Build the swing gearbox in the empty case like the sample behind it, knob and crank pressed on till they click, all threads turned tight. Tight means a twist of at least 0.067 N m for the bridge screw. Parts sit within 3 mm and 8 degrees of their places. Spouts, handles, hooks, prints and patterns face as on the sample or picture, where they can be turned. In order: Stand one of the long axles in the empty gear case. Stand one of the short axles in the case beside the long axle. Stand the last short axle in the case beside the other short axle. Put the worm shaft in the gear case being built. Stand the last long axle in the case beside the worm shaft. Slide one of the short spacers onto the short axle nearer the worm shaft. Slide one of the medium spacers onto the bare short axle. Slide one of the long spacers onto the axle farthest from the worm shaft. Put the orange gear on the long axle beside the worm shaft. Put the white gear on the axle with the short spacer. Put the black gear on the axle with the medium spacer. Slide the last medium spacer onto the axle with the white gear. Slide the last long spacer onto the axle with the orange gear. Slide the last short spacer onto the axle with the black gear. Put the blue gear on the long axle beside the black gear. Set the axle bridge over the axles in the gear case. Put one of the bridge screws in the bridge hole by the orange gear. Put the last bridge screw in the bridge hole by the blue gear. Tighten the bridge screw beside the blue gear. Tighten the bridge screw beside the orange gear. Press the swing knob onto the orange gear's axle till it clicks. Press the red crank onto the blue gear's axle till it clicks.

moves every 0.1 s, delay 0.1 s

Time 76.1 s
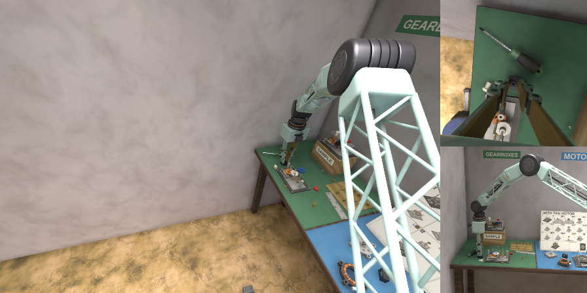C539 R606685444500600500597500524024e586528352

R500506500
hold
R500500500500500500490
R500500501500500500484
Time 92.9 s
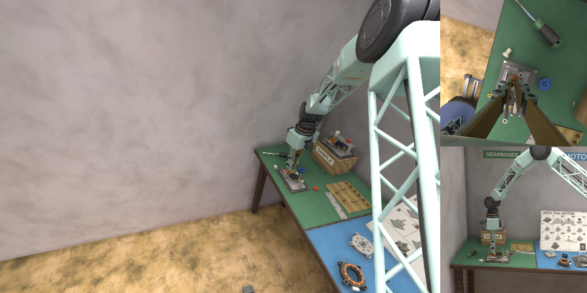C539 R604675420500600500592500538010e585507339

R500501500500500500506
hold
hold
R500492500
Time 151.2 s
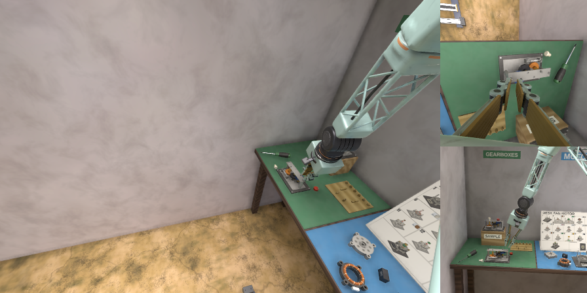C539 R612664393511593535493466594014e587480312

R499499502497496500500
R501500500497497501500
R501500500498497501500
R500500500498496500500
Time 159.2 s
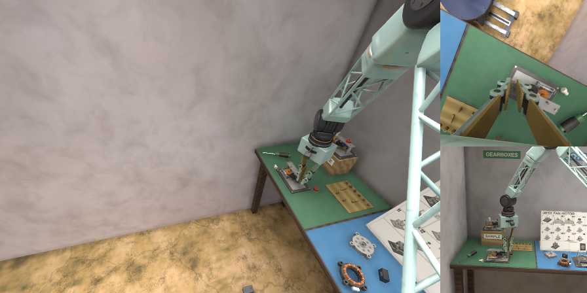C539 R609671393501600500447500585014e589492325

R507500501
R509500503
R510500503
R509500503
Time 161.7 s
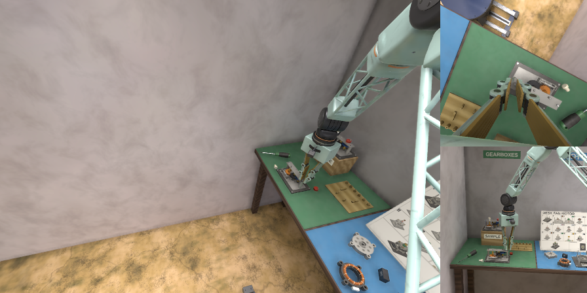C539 R612670395500600500447500585014e591492324

R501503501
R500503500500500500486
R500502500
hold
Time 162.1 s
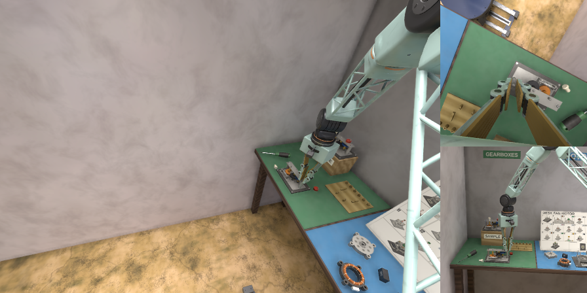C539 R612671395500600500447500585008e591494326

hold
R500500500500503500500
R500501500500517500500
R500502500500532500500
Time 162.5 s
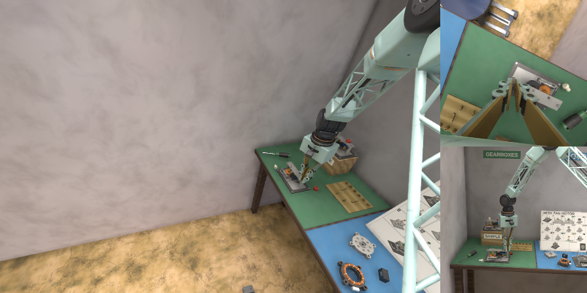C539 R612671395500600500452500588007e591494326

R500503500500539500500
R500503500500540500500
R500503500500540500500
R500503500500540500500
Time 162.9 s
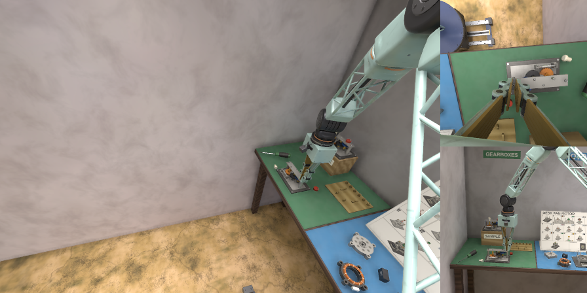C539 R612671395500600500508500600007e591494326

R500503500500540500500
R500503500500541500500
R500503500500541500500
R500503500499540500500
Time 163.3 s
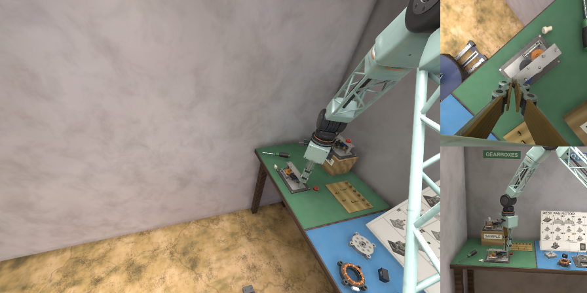C539 R612671395500600500564500577007e591494326

R500503500500540500500
R500503500500541500500
R500503501499541500500
R500503501500541500500
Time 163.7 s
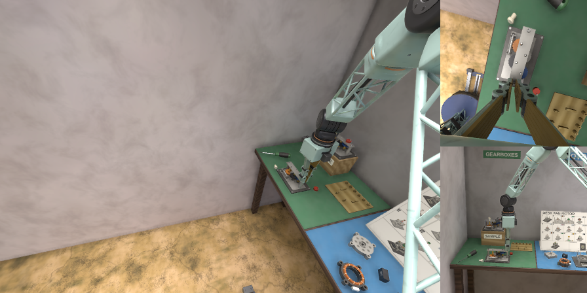C539 R612671395500600500596500527007e591494326

R500503501500541500500
R500503500500540500500
R500503500500540500500
R500503500500541500500
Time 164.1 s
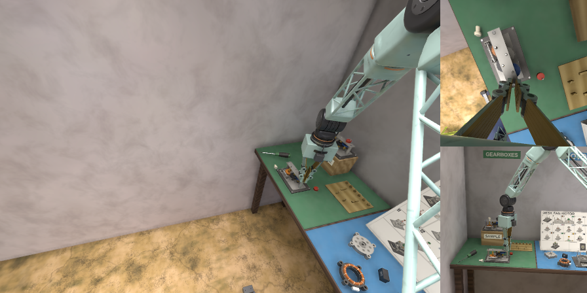C539 R612671395500600500594500466007e591494326

R500503500499540501500
R501503500500533500500
R501503500500517500500
R500503500500505500500
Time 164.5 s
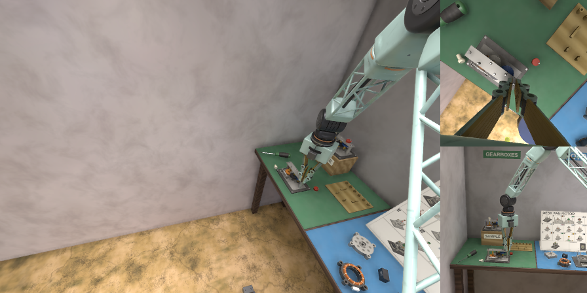C539 R612671395500600500565500424007e591494326

hold
hold
R500500500
hold
hold
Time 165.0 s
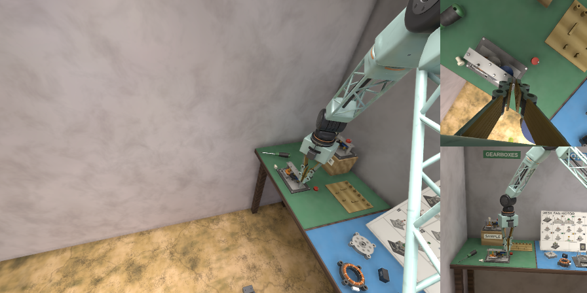C539 R612671395500600500564500423007e591494326

hold
R500500500500500500510
R500500500500500500507
hold
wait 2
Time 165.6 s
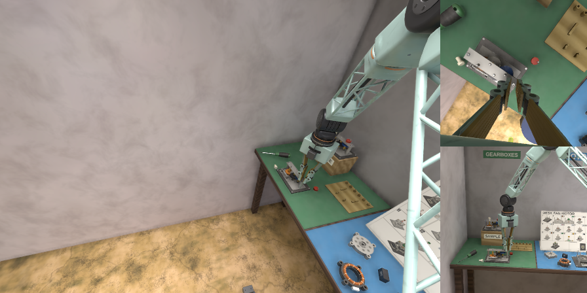C539 R612671395500600500564500423014e591494326

hold
R500498500500498500500
R500491501500492500500
R500485503500485500500
R499485507500475500500
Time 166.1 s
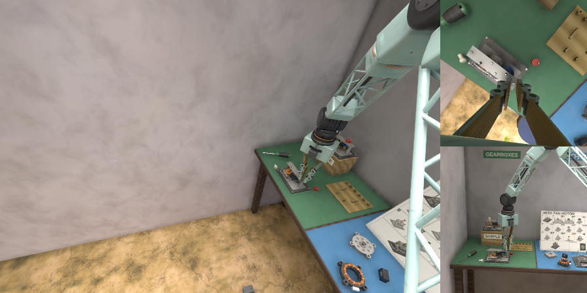C539 R612669395500600500570500429014e590493325

R498488510500467500500
R497491512500465500500
R497493514500465500500
R497495515500464500500
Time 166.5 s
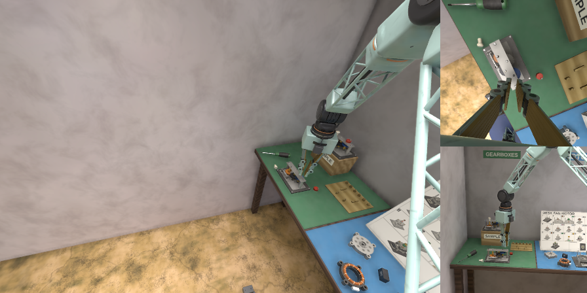C539 R611663400500600500596500471014e589491324

R497495515500464500500
R496494515500465500500
R496495515500465500500
R496496515501464500500
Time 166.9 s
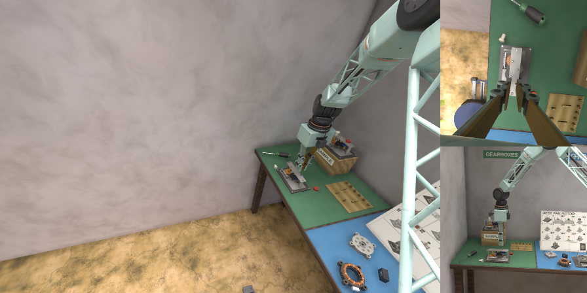C539 R610661407500600499597500525014e587493326

R497497516501464500500
R497498515500465500500
R497498516501465500500
R496498515501465501500
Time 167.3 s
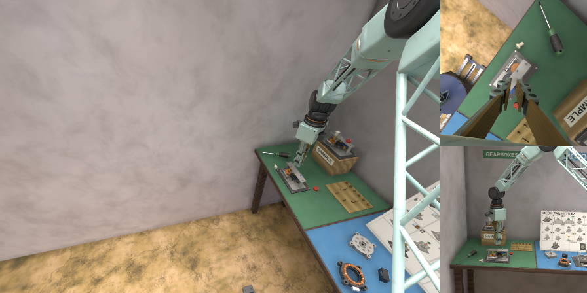C539 R608660413500600499569501572014e586496329

R496498516501465501500
R496500517501464500500
R496500515501464500500
R497502515501465500500
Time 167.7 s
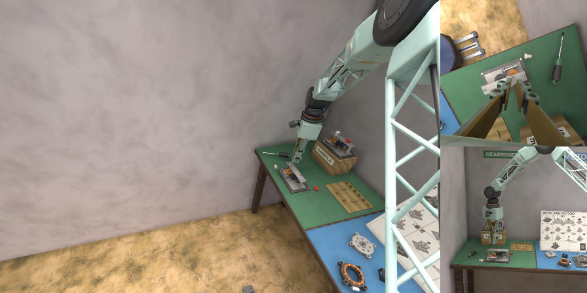C539 R606659421500600499521501598014e585499332

R497504515501465500500
R497506514501464500500
R498511511501468500500
R499521506501480500500
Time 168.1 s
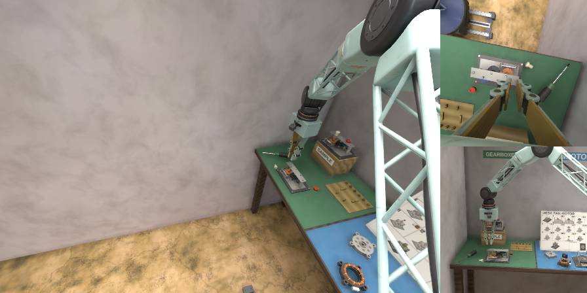C539 R605661427500600499467500594014e584503336

R499526502501491500500
R500523500
R500515500
R500506499
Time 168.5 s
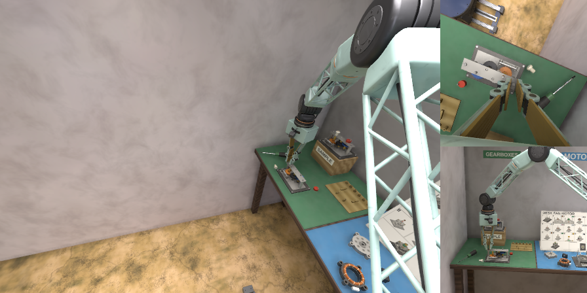C539 R605671428500600500454500589014e585509340

hold
hold
R501501497
R503500495
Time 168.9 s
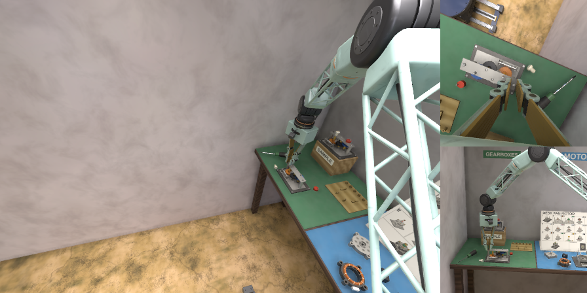C539 R605671428500600500454500589014e585510341

R505499496
R507499500
R509499502
R510499504
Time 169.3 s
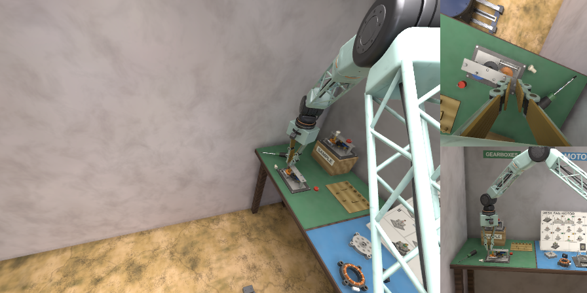C539 R606671427499600500454500589015e586509340

R506500507
R500500510500500499500
R496500507
R493500500
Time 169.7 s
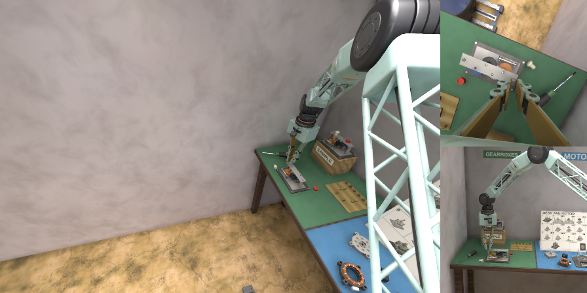C539 R607671430499600499454500589015e586512342

R492500498
R492500498
R491500498
R491500498
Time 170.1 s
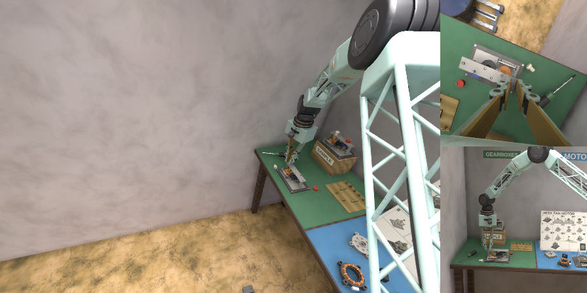C539 R604671429500600500454501589015e585511341

R491499498
R491499497
R495499493
R501499491
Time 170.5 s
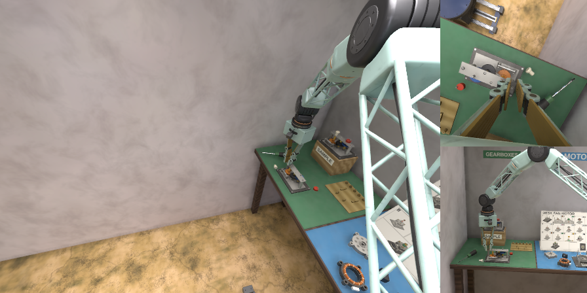C539 R602671427500600500454501589014e583509341

R506499494
R507500500
R508500502
R509501502
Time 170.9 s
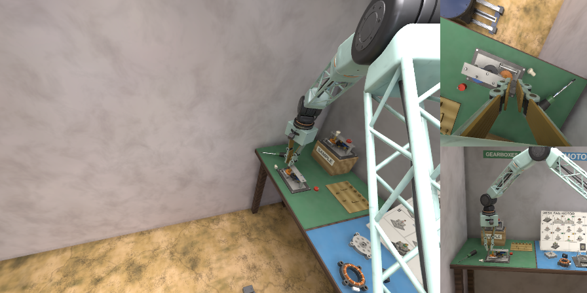C539 R604671426500600500454500589015e584508339

R509501502
R509501502
R509501502
R508501502
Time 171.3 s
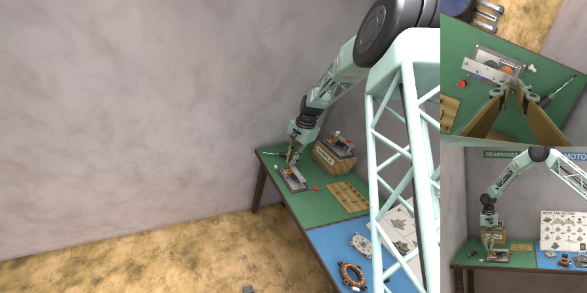C539 R606671428499600500454499589015e586509340

R504500506
R498500508
R494501506
R493501500
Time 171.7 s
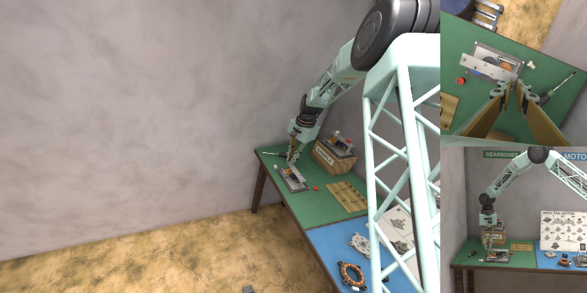C539 R607671430499600500454500589015e586511341

R492501498
R491500498
R492500498
R491500498
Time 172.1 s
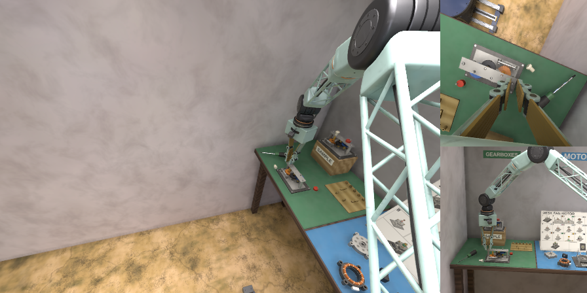C539 R604671429500600500454501589015e584511341

R491500498
R492500497
R496500494
R502500491
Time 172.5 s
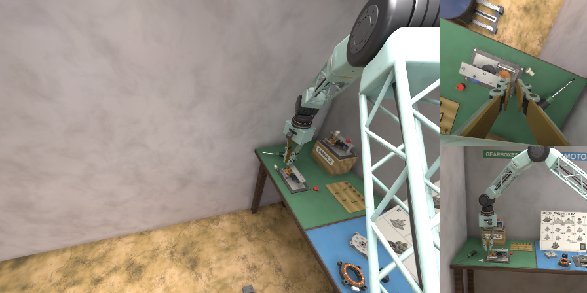C539 R602671427500600500454501589014e583509341

R506499494
R507499500
R509500502
R509500502
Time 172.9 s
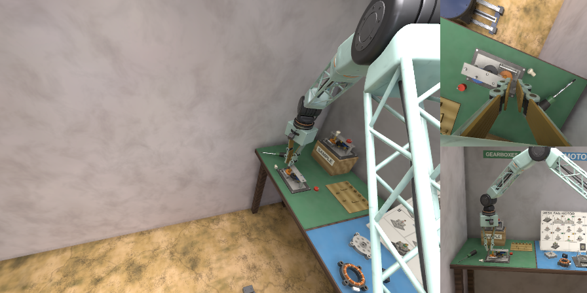C539 R604671426500600500454500589015e584508339

R509500502
R509500502
R510500502
R509500503
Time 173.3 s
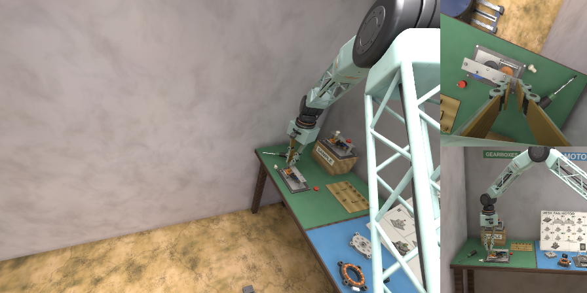C539 R606671427499600500454500589015e586510340

R504500506
R498500508
R494500506
R493500500
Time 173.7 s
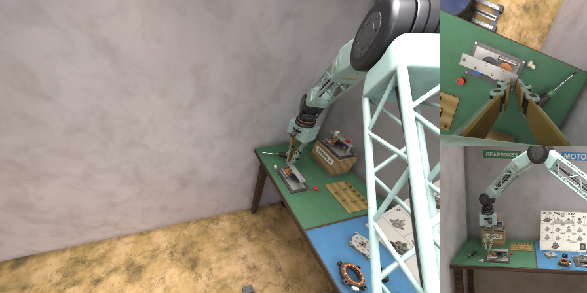C539 R607671430499600499454500589015e586511341

R492500498
R491500497
R491500498
R491500498
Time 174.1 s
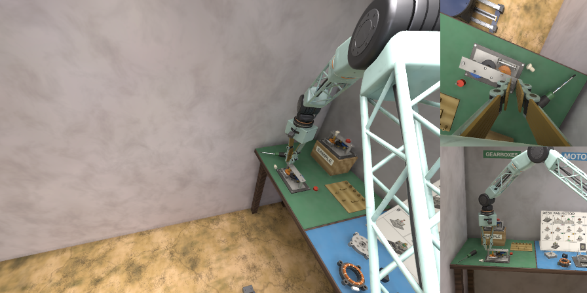C539 R604671429500600500454500589015e584511341

R490500497
R491500497
R496500494
R502500491
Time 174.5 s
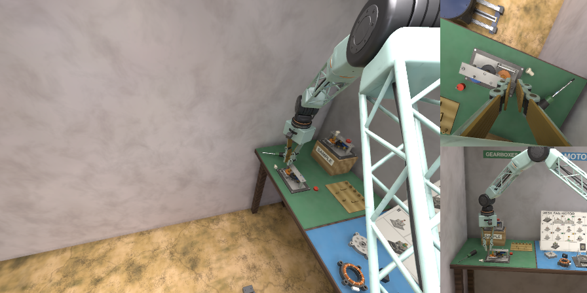C539 R602671427501600500454501589014e583509341

R506500494
R507500500
R508500502
R509500502
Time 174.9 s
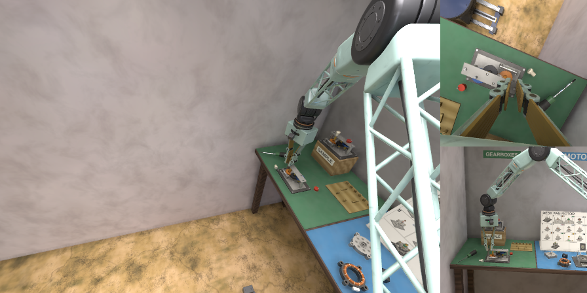C539 R603671426499600500454500589015e584508339

R510500502
R511500503
R510500503
R509500502
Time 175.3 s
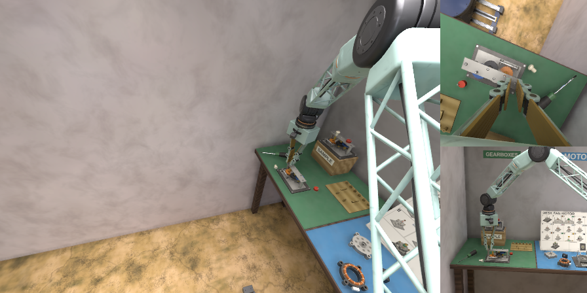C539 R606671427499600500454499589015e586509340

R506500503
R501499504
R494496500
R489494497
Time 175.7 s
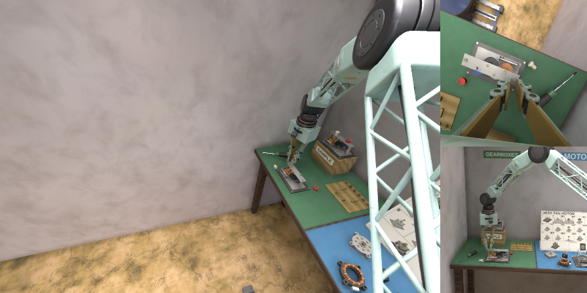C539 R607670429499600500455500589014e587511341

R490495502
R493499508
R496503507
R498504503
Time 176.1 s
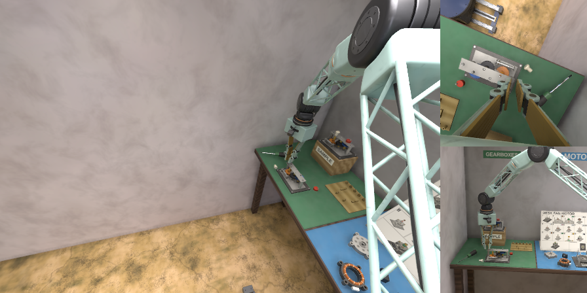C539 R603669430500600500455500589014e584510341

R500504501
R500504500
R500503500
hold
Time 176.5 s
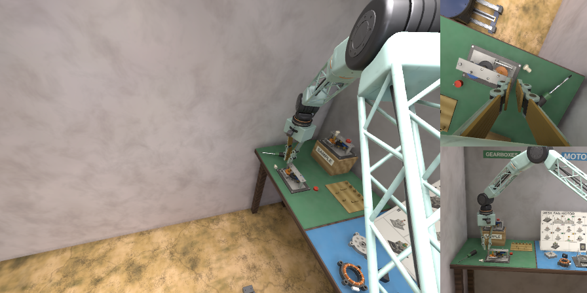C539 R603670431500600500455500589014e584511342

hold
R500500500
R500498499
R503498494
R505499490
R504501493
